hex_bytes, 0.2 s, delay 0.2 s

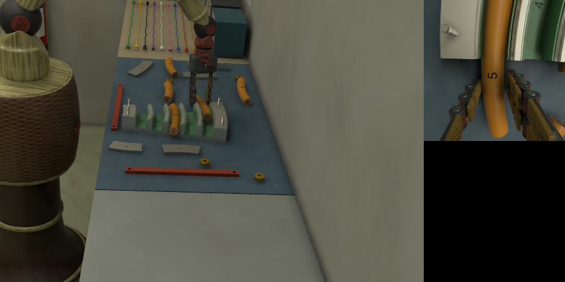R 44 903 1770, 2 99 -12, -95 -2 -33, 40. Base. Camera 935, 5 51 86, 100 -10 0

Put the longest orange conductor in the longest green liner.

81080680180C7F2812D8E800800800
